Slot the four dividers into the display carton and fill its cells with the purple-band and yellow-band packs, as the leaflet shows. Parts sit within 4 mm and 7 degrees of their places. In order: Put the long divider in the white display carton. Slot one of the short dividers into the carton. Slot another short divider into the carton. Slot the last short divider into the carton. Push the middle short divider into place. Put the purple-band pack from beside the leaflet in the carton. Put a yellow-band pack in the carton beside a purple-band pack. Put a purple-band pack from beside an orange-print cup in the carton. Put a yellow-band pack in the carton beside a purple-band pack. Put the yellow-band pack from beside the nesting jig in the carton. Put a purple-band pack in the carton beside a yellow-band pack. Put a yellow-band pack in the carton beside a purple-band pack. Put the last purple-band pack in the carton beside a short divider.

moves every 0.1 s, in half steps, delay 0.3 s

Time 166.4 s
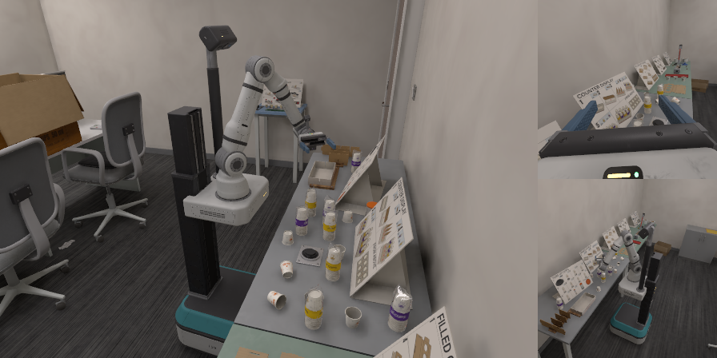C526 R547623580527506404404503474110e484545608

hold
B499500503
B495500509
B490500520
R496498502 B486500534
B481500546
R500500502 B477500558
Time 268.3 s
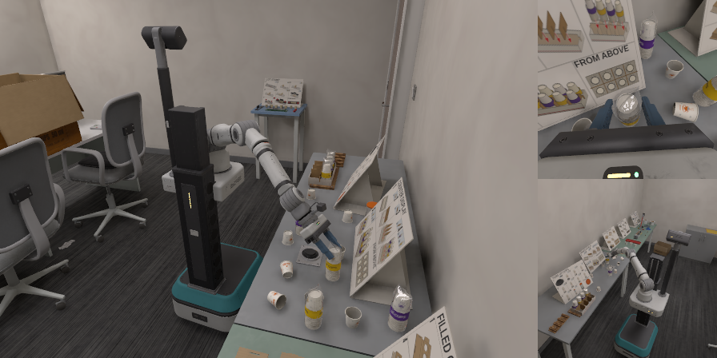C526 R548681480561566456441500419050e470604579

R500486500
R500468500
R500444504
R500430510500498500500
R501428526500496500500
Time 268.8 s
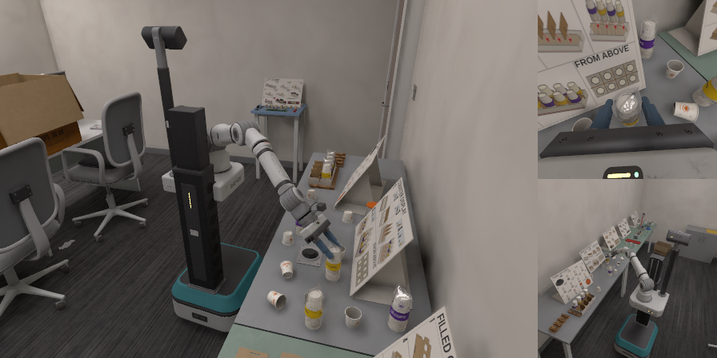C526 R548680480561566456441500419050e469603579

R499444544500494500500
R501464566500490500500
R504484582500488500500
R504494590500486500500
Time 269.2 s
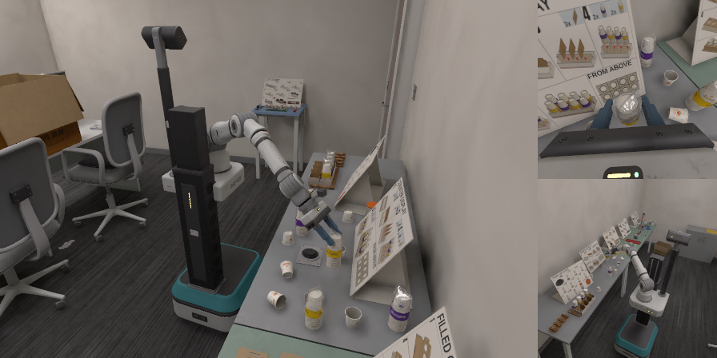C526 R548667482562566456443500418050e468594583

R502496592500486500500
R502496594500486500500
R502498594502486500500
R502498594502486500500
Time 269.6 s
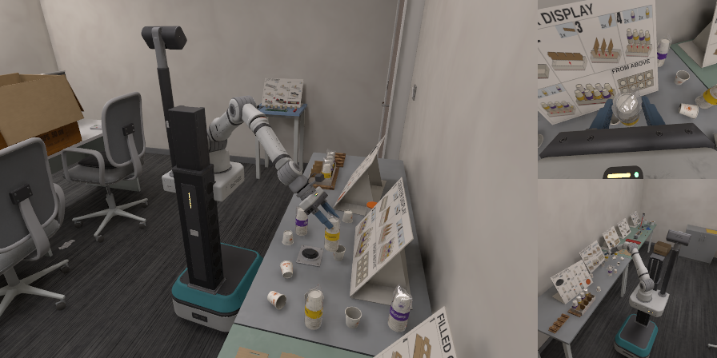C526 R548662499565565461449499414050e466580591

R502498594500486500500
R502498594500486500500
R504498594500486500500
R502498592500486502500
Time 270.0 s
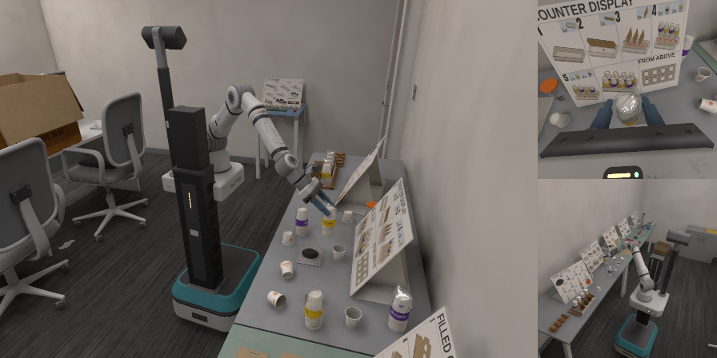C526 R549661522569565469459500409050e464567603

R502498592502484502500
R502496592502486500500
R502496594500486500500
R502498594500486500500
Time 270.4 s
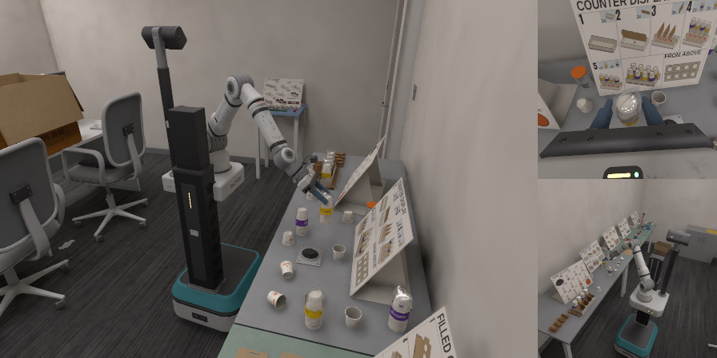C526 R549660540571565475468499405050e463561610

R502498594500486500500
R502498592500486500500
R502496594502486500500
R502498594502486500500
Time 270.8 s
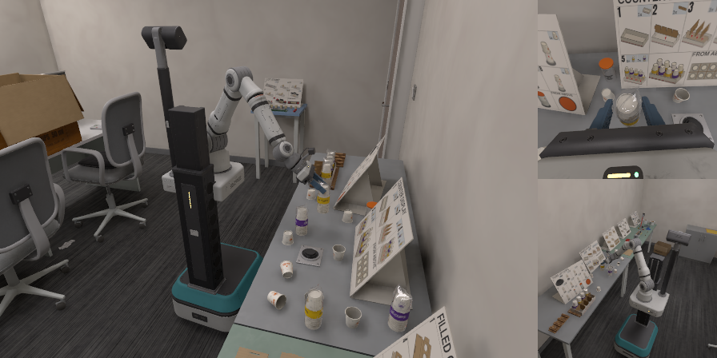C526 R550660560574566483478499402050e461555619

R502498594500486500500
R502496592500486500500
R502496592500486500500
R500498594500484500500
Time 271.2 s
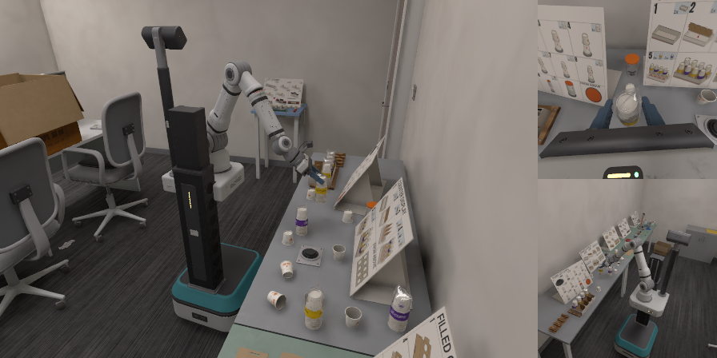C526 R550659583575566491489499401050e459550629

R500498594502484500500
R502498592502486500500
R502496592500486500500
R500498594500486500500
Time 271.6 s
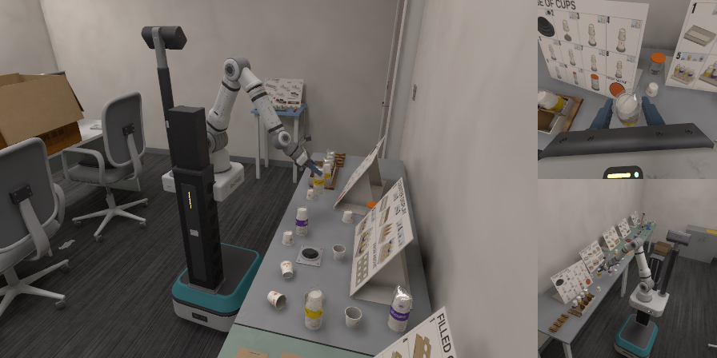C526 R550658601575566498499499400050e458547636

R500498594500486500500
R500496594500486500500
R500496594502486500500
R500496592502486500500
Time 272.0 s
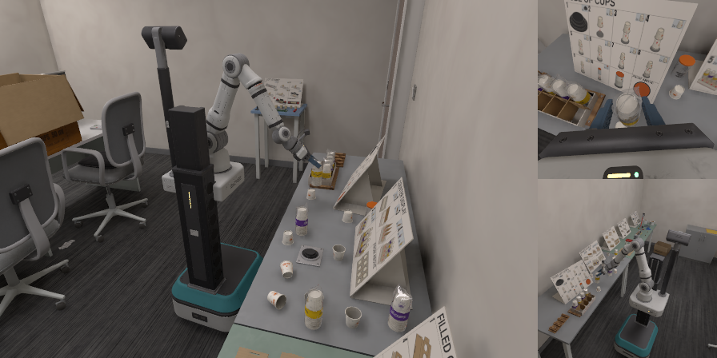C526 R551658621575566506509499400050e456545643

R500498592500486500500
R502498594500486500500
R500496594500486500500
R500496594502486500500
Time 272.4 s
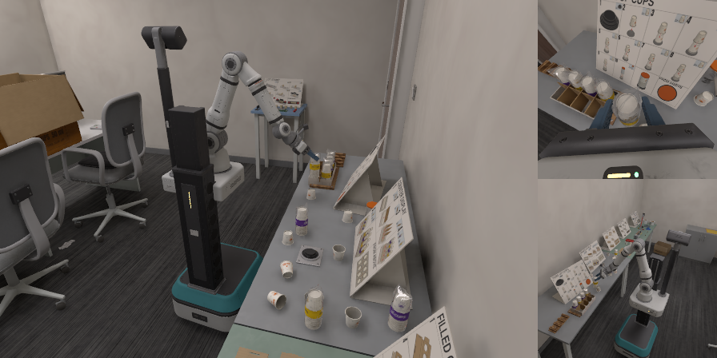C526 R551657642574566514519499402050e455543650

R500498594502486500500
R500498592500486500500
R500496592500486500500
R500496594502486500500
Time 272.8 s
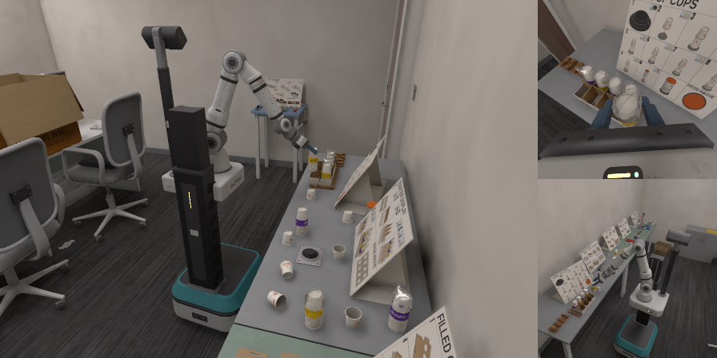C526 R551656665572566522530499405050e454543658

R500498592500486500500
R498498586500486500500
R498496576502488500500
R499498554502492500500
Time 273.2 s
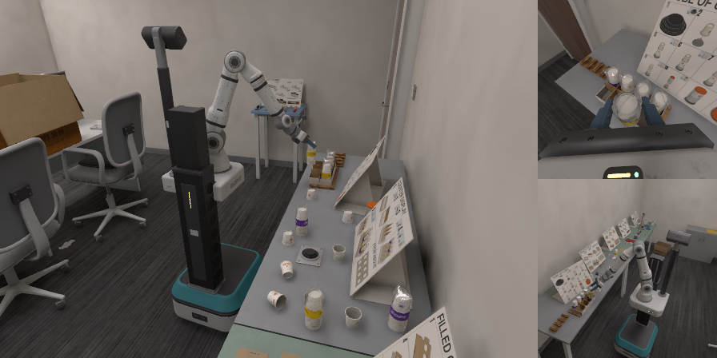C526 R551656685569566529540499408050e455543664

R501500534500494500500
R500498516
hold
hold
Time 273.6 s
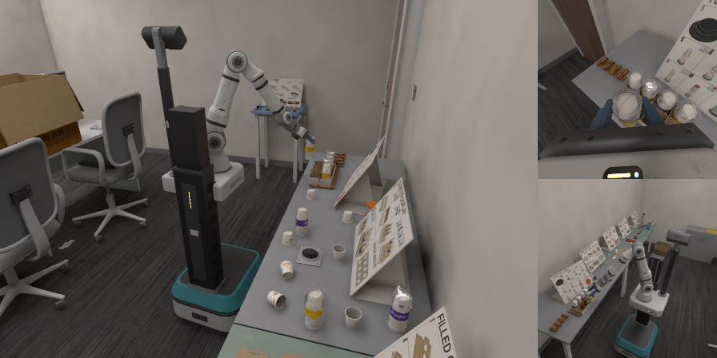C526 R551656698567566534546499411050e456543667

hold
R514502508
R530502515
R549504525
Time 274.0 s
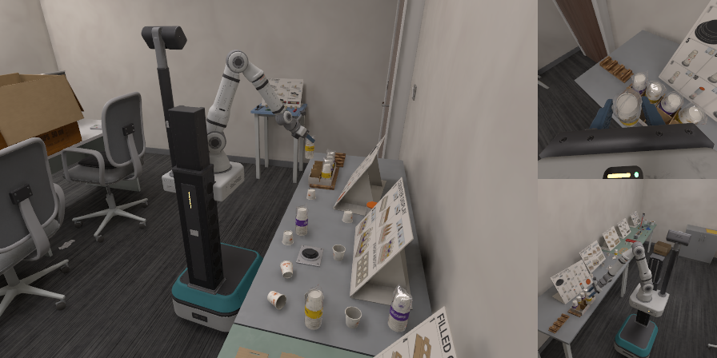C526 R551655700567566535547499412050e456543668

R561504533
R559508531
R549514525
R530520515502500498500
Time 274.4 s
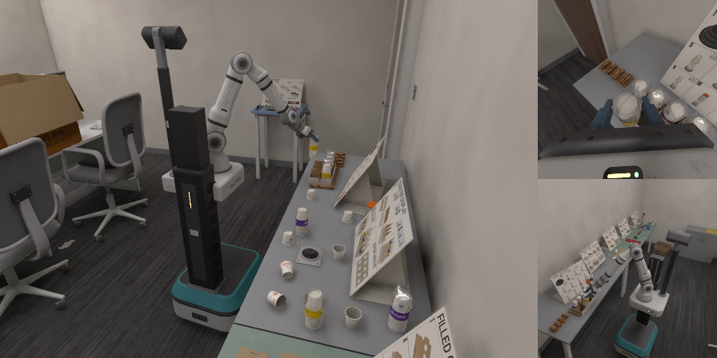C526 R559656705566566535547499412050e461545670

R516528508
R506540502
R502550500
R500558500
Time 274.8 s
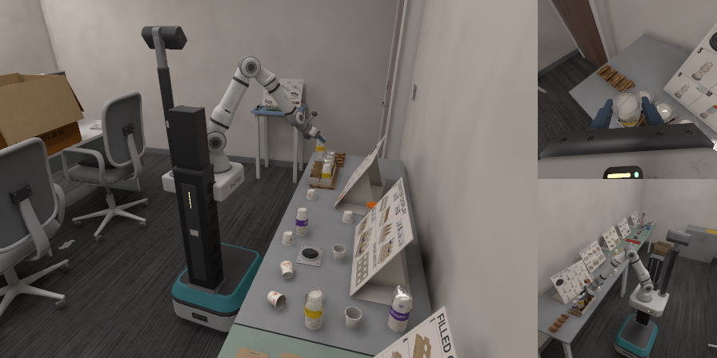C526 R568661709567565535547500412050e471551674

R500560500
R500554500
R500542500
R498526498
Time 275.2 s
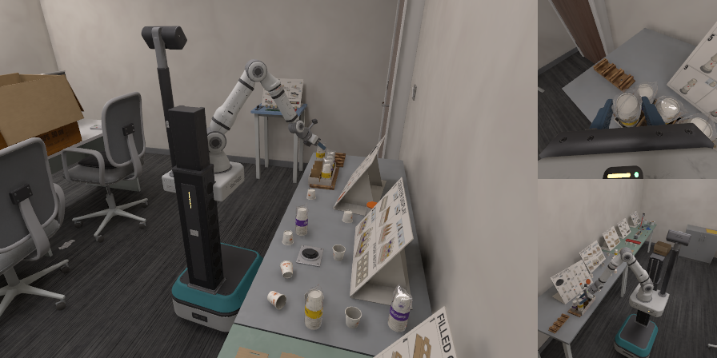C526 R569671710567565536547500412050e477555675

R498514498
R500506500
hold
hold
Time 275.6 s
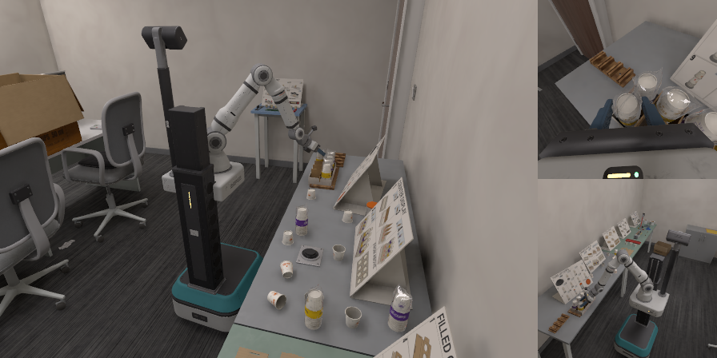C526 R569680709567565536547500412050e484561677

hold
R500502500
R500506500
R500500500
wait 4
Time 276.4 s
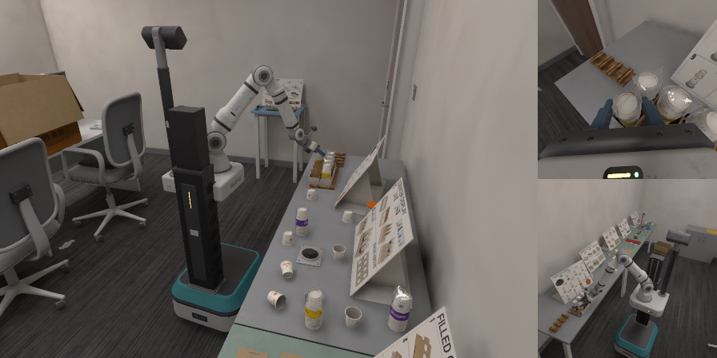C526 R569680710567565536547500412050e485561677

hold
R500500500500500500510
R500500500500500500508
hold
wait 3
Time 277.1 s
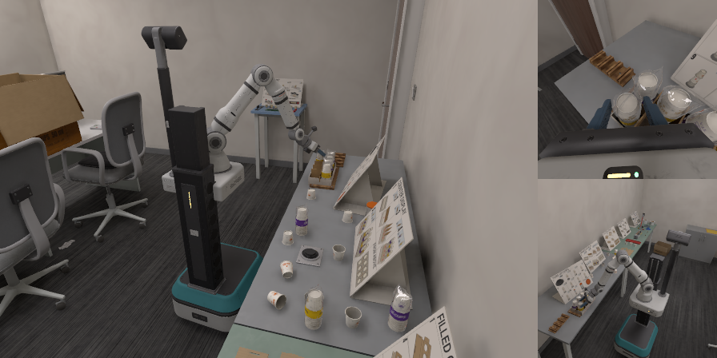C526 R569680710567565536547500412059e485561677

R492492496
R484480490
R476458487
R472442483500500500516
R473434477498502500500
R477438466498504500500
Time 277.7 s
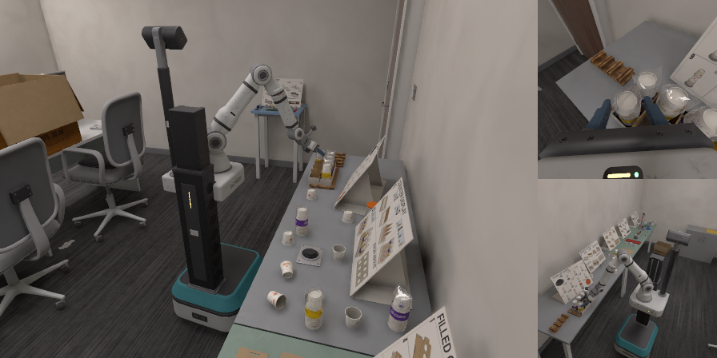C526 R567678709567565536547500412058e483559676

R479456448500508500500
R478476430500512500500
R478492418500516500500
R476500412500518500500
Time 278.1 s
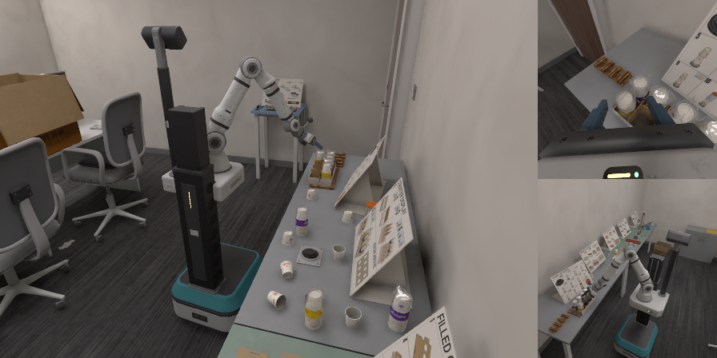C526 R561665703568565534546499411074e470550672

R474504409500516500500
R474504409500516500500
R474504409500518500500
R474504409500518500500
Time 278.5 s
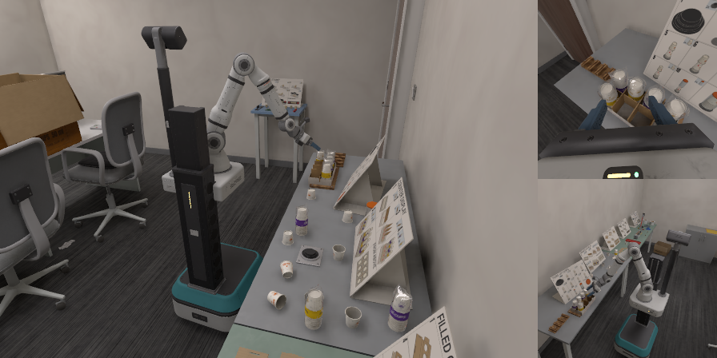C526 R556662686571565527536499407074e463546665

R474504409500518500500
R474504409498518500500
R472504409498518500500
R474502409500516500500
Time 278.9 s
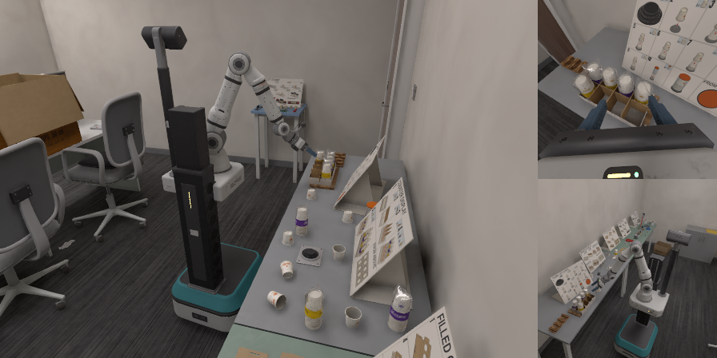C526 R550663666574565518524500403074e459545659

R474504407500516500500
R474504407500518500500
R472504409498518500500
R472504409498518500500
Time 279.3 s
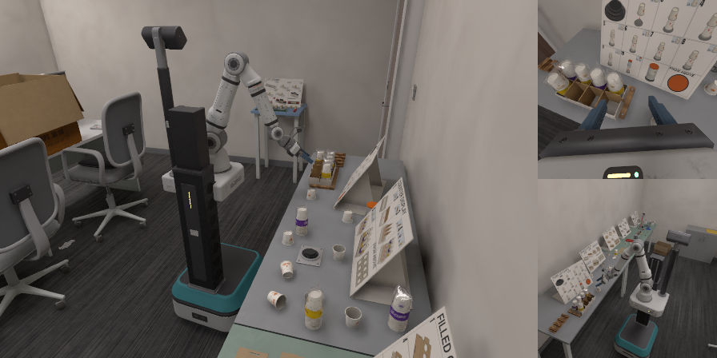C526 R544664647576565509511500401074e456544652

R472504409500518500500
R472504409500518500500
R472504409498518500500
R472504409498518500500
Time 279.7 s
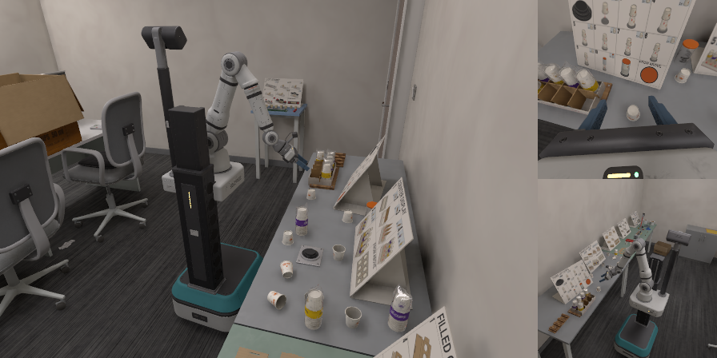C526 R538665626576565498498499400074e454544646

R472502409500518500500
R472502409500518500500
R472504409500516500500
R472504409498518500500
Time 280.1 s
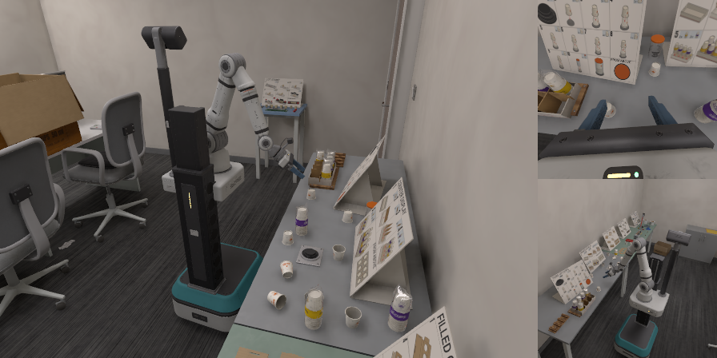C526 R531666604575564487484499401074e452545636

R470504409498518500500
R470502409500518500500
R472502409500518500500
R472504411498516500500
